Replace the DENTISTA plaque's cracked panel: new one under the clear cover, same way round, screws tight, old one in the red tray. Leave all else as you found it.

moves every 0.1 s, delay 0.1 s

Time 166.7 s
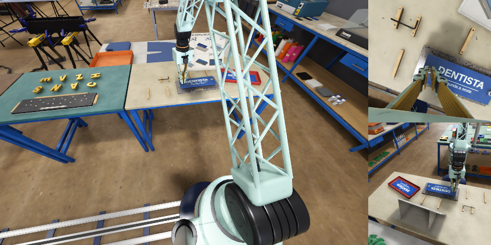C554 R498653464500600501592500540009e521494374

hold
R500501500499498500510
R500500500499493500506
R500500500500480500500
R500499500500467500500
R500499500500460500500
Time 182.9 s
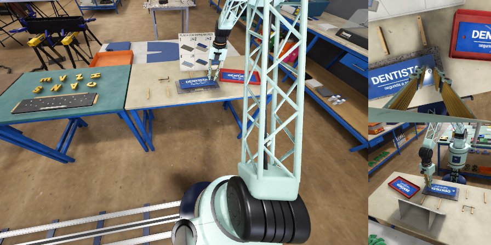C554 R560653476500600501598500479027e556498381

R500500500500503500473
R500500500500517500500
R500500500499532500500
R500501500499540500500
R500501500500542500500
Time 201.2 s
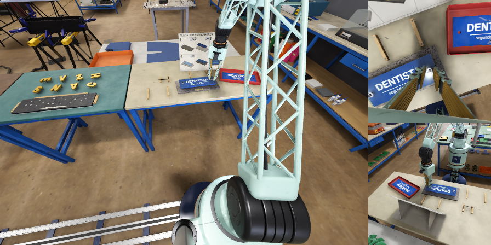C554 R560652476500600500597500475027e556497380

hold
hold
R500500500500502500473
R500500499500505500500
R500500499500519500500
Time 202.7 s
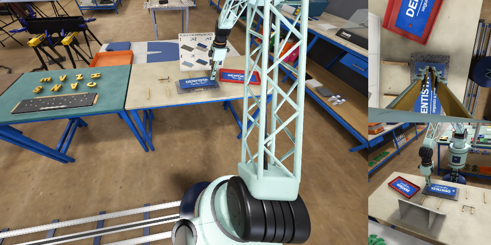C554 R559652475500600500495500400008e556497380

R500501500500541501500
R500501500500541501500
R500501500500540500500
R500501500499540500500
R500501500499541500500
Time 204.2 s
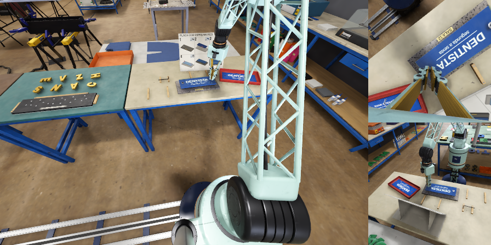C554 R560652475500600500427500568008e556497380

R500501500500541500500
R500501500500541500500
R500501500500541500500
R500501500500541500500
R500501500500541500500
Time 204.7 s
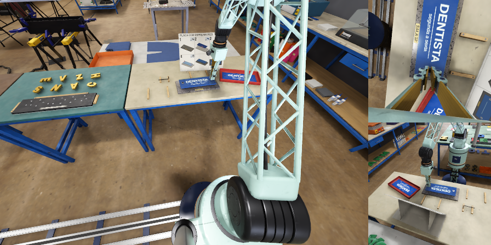C554 R560652475500600500494500600008e556497380

R500501500500540500500
R500501500500541500500
R500501500500541500500
R500501500500541501500
R500501500500540501500
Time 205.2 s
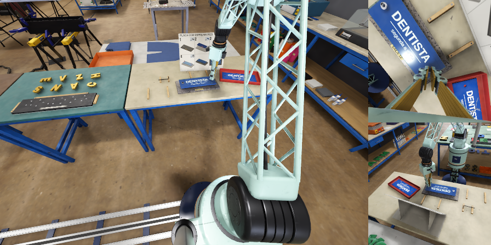C554 R560652475500600500564500576008e556497380

R500501500500540500500
R500501500500541500500
R500501500500538500500
R500501500500524501500
R500501500499509500500
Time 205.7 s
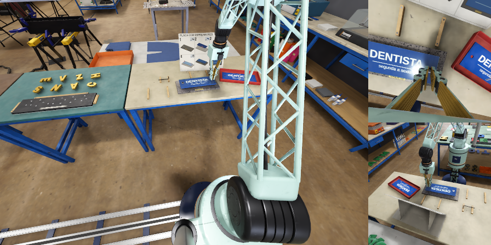C554 R559652475500600501599500516008e556497380

hold
hold
R500500500500500500500
hold
hold
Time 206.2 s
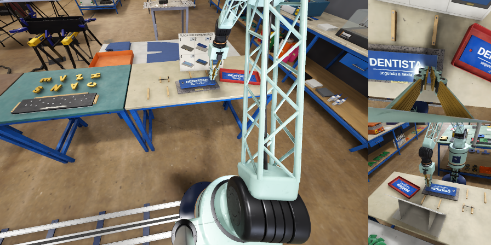C554 R560652475500600500599500512008e556498381

hold
R500501500500497500519
R500501500501493500500
R500501500501480500500
R500501500500467500500
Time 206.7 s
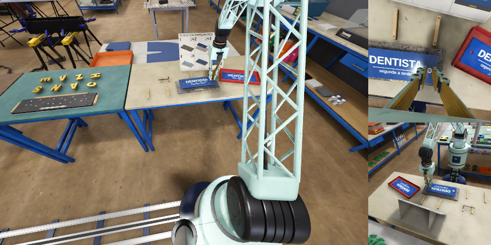C554 R560653475500600500597500525027e556497380

R500500501500460500500
R500500501500459500500
R500499500500459500500
R500500500500459500500
R500500500500460500500
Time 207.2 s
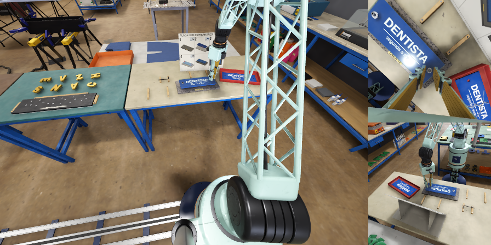C554 R560653476500600500553500585027e556498381

R500500500500460500500
R500500500500459500500
R500500500500459500500
R500500500500460500500
R500500500500460500500
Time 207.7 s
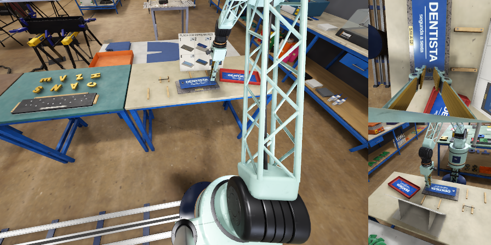C554 R560652476500600500481500598027e556498381

R500500500500459500500
R500500500500459500500
R500500500500460500500
R500500500500460500500
R500500500500459500500
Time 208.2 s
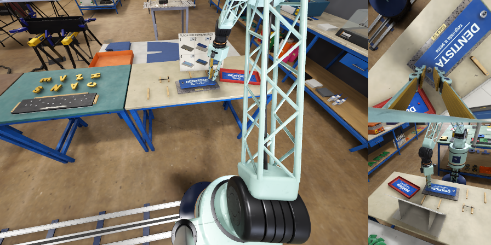C554 R560653476500600500419500558027e556498381

R500500500500459500500
R500500500500459500500
R500500500500459500500
R500500500500460500500
R500500500500460500500
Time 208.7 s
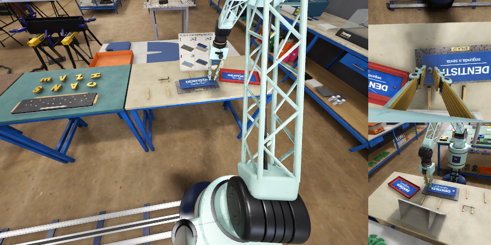C554 R560652476500600500401500487027e556498381

R500500500500459500500
R500500499501459500500
R500500499501459500500
R500500500500460500500
R500500501500460500500
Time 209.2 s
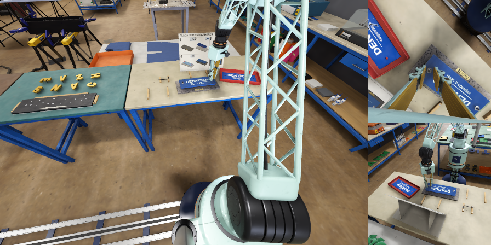C554 R560652475500600500437500422027e556498381

R500501501500459500500
R500499500500459500500
R500500500500459500500
R500500499500460500500
R500500499500459500500
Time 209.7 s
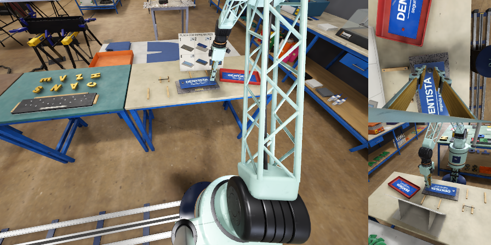C554 R560652475500600500508500400027e556498381

R500500500500459500500
R500500500501459500500
R500500500501460500500
R500500500500460500500
R500500501500459500500
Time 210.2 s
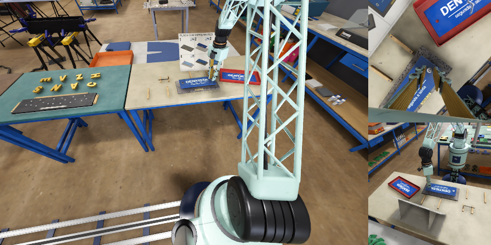C554 R560652475500600500574500433027e556498380

R500500501500460500500
R500500500500463500500
R500500500500476500500
hold
R500500500500499500500
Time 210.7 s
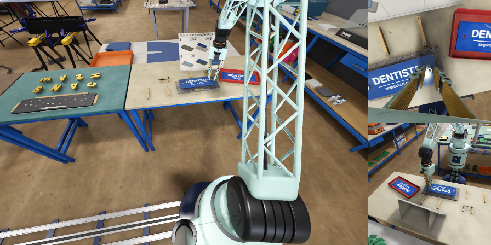C554 R560652476500600500598500478027e556498381

R500501500
R500500500500501500473
R500499499500502500500
R500500500500505500500
R500501500500518500500
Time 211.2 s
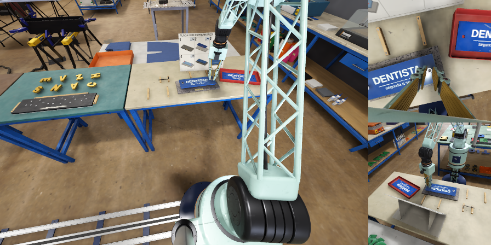C554 R560652475500600500597500475010e556498381

R500500500500533500500
R500500500500540500500
R500500500500541500500
R500500500500541500500
R500500500500541500500
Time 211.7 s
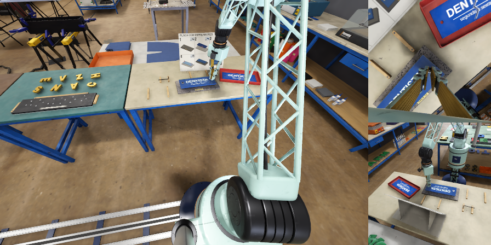C554 R560652475500600500559500419009e556498380

R500500500500541500500
R500500500500540500500
R500501500500541500500
R500501500500541500500
R500501500500541500500
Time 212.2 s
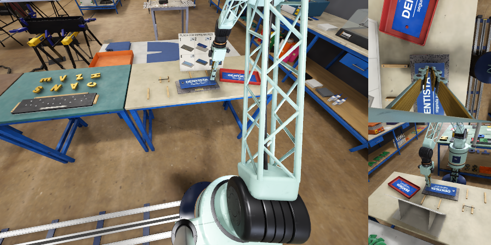C554 R560653475500600500487501401009e556497380

R500501500500540500500
R500501500500541500500
R500501500500541500500
R500501500500541501500
R501501500500541501500
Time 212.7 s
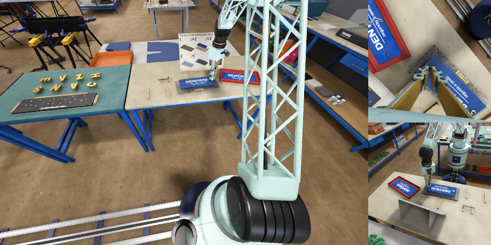C554 R560653475500600500422500437009e556497380

R501501500500540500500
R500501500499541500500
R500501500500541500500
R500501500500541500500
R500501500500541500500
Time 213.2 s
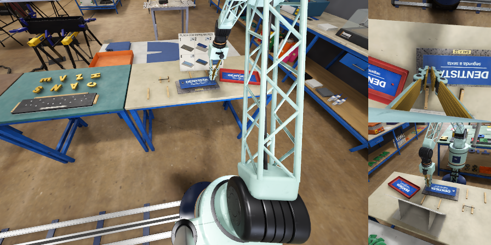C554 R560653476500600501400500507009e556498381

R500501500500541500500
R500501500500540501500
R500501500500541500500
R501501500500541500500
R500501500500541500500
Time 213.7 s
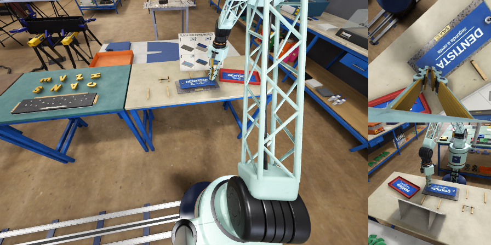C554 R560653475500600500433500574009e556498381

R500501500500540501500
R500501500500540501500
R500501500500541500500
R500501500500541499500
R500501500500541500500
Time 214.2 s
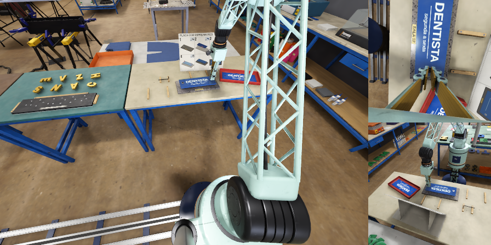C554 R560653475501600500502500600009e556497380

R500501500500541501500
R501501500500541501500
R500501500500540500500
R500501500500540500500
R500501500500541500500
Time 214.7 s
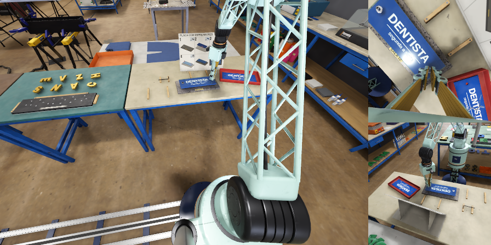C554 R560653475500600501570499572009e556497380

R500501500500541501500
R500501500500541500500
R500501500500538500500
R500501500500524500500
hold
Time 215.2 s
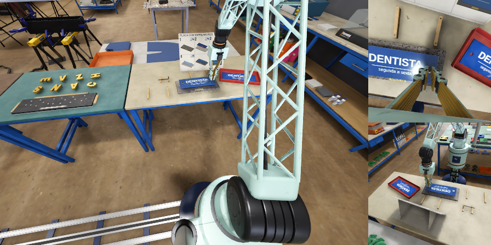C554 R559653475500600501599500513009e556497380

hold
hold
R500501500499498500510
R500500500499493500506
R500500500500480500500
R500500500500466500500
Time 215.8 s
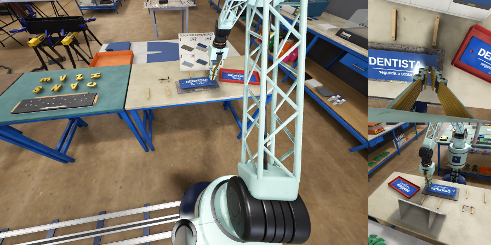C554 R559653475500600500598500519012e556498381

R500500500500460500500
R500500501500459500500
R500499500500459500500
R500500500500459500500
R500500500500459500500
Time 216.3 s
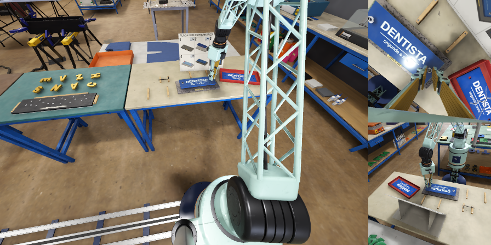C554 R560653475500600500560500580015e556498380

R500500500500459500500
R500500500500459500500
R500500500500459500500
R500500500500460500500
R500500500500460500500
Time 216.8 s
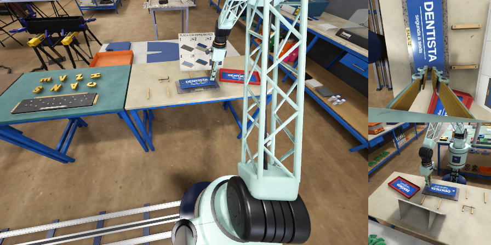C554 R560653475500600500488500599015e556498380

R500500500500459500500
R500500501500459500500
R500500501500459500500
R500500500500460500500
R500500499500460500500
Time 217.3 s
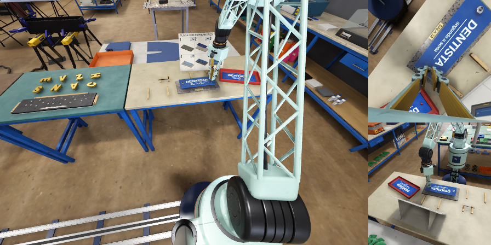C554 R560653476500600500423500564015e556498381

R500500500500459500500
R500500500500459500500
R500500500500459499500
R500500500500460499500
R500499500500460500500
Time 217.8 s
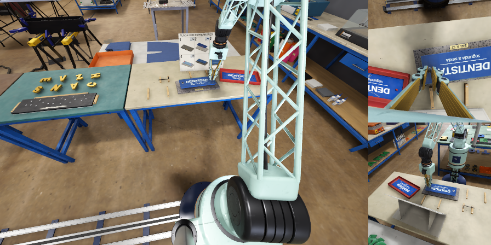C554 R560653475500600500400500494015e556498381

R501500500500460500500
R500500500500459500500
R499500500500459500500
R500500500500459500500
R500500500500460500500
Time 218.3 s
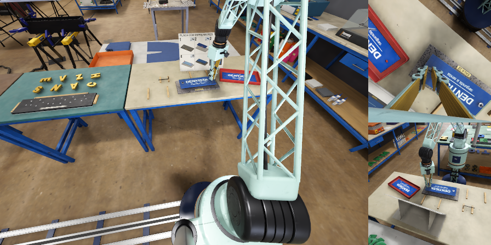C554 R559652475500600500432500427015e556498380

R500500500500460500500
R500500500500459500500
R500500500500459500500
R500500500500459500500
R500500500500460500500
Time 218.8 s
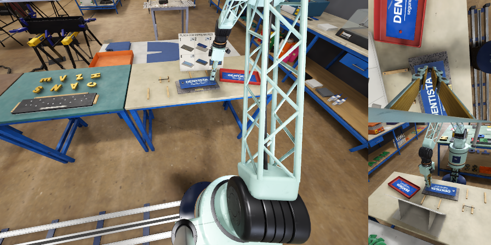C554 R560653476500600500500500400015e556498381

R500500500500460500500
R500500500500459500500
R500500500500459500500
R500500500500460500500
R500501500500460500500
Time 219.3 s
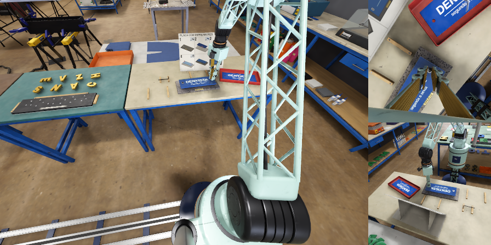C554 R560652476500600500569500427015e556498381

R500501500500459500500
R500501500500462500500
R500503500500476500500
R500505500
R500507499500499500500
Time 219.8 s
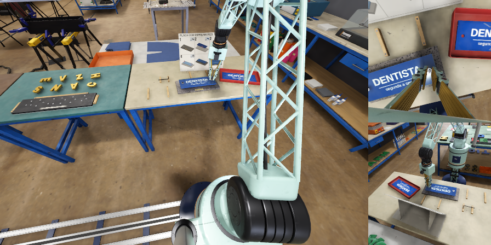C554 R560653476500600500598500478015e556498381

R500509500
R500511500
R500513500
hold
hold
R500514500500502500492
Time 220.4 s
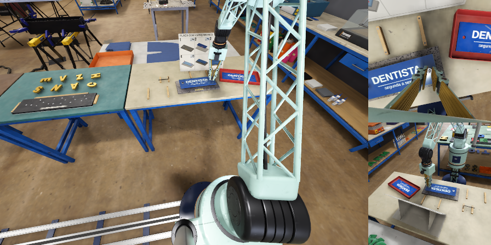C554 R560653476500600500598500479015e556498381

R500514500500506500493
R500514500500520500493
R500513499500535500495
R500513499500542500495
R500513499500543500495
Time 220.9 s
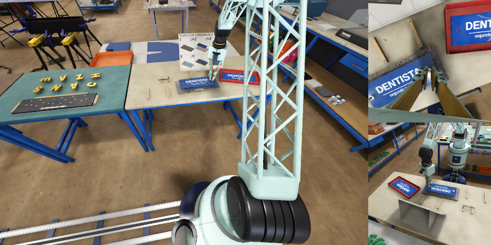C554 R560653476500600501585500447009e556498381

R500513500499544501500
R500513500499544501500
R500513500500543500500
R499513500500542499500
R499513500500543500500
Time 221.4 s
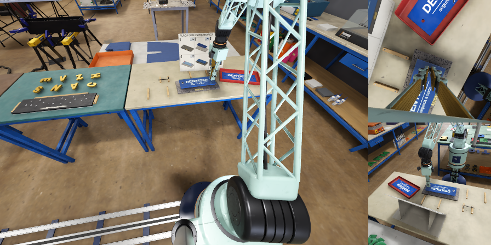C554 R560653476500600501524500403009e556498381

R499513500500543501500
R500513500500543501500
R500513501500543500500
R499513501499543500500
R499513501500543500500
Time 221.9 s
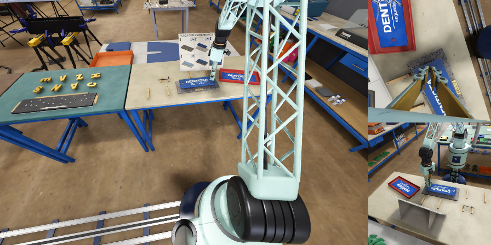C554 R560653476500600500449500414009e556498381

R499513501500543501500
R500513501500544501500
R500513501500544500500
R500513501500544500500
R500513501500544500500
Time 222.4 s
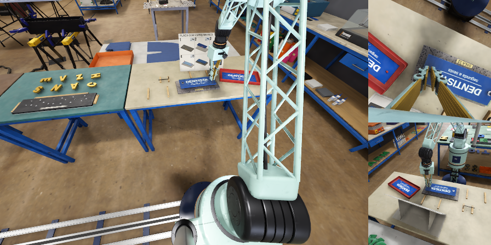C554 R560653476500600500404500474009e556498381

R500513501500544501500
R500513500500544500500
R500513500500544500500
R500513500500544500500
R500513499499544501500
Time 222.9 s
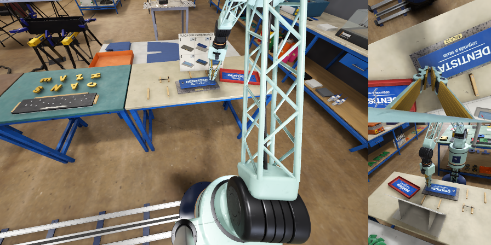C554 R560653476500600501412500548009e556498381

R500513499500544500500
R500513499500543500500
R499513499500543500500
R499513499499544501500
R498513499500544501500
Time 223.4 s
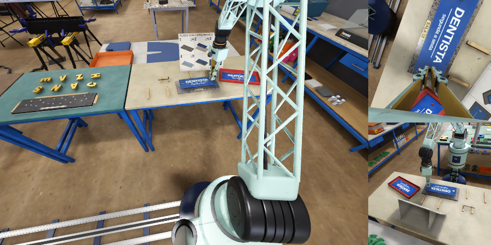C554 R560653476500600501471499596009e556498381

R498513500500544500500
R498513500500544500500
R499513501499544501500
R499513501500543501500
R499513501500544500500
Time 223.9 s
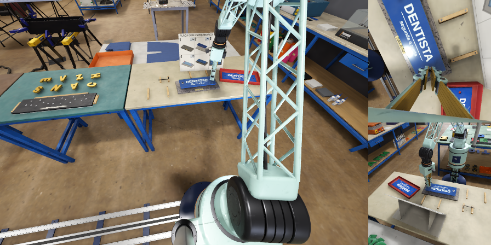C554 R560653476500600500547500589009e556498382

R499513501501544500500
R499513501500544500500
R500513501500544501500
R500510501500538500500
R500504500500527500500
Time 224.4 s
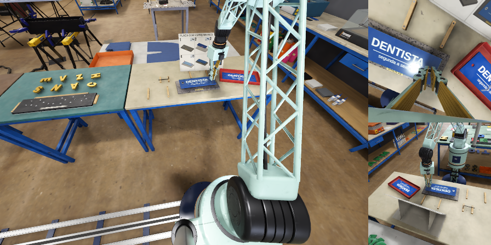C554 R560653476500600500595500531009e556498381

R500501500500515500500
R500501500500507500500
hold
hold
R500501500500501500540
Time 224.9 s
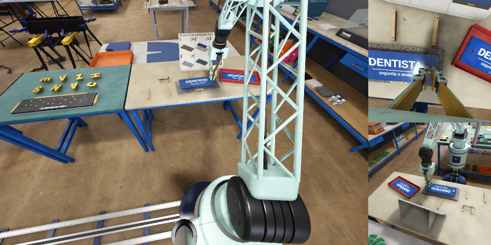C554 R560653476500600501599500513009e556498381

R500501500500501500540
R501501500500500500540
R500501500499500500540
R500500500499500500524
R500501500500500500500
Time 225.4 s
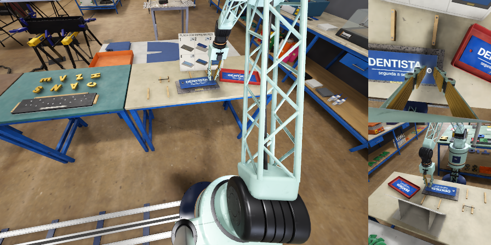C554 R560653476500600500599500513055e556498381

hold
hold
R500498501
R500488500
R499474499
